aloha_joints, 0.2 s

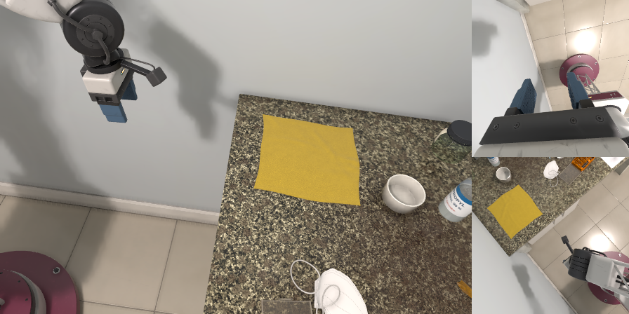R joints -31 -6 26 117 -5 39 35, 540 297 951, 10 -1 -100, -1 -100 0, 56. Camera 793 -190 1459, -1 61 -79, 99 12 7
[-0.536, -0.112, 0.453, 2.049, -0.086, 0.674, 0.615, 0.59]

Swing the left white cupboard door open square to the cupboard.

[-0.517, -0.101, 0.521, 2.051, -0.284, 0.495, 0.786, 0.43]
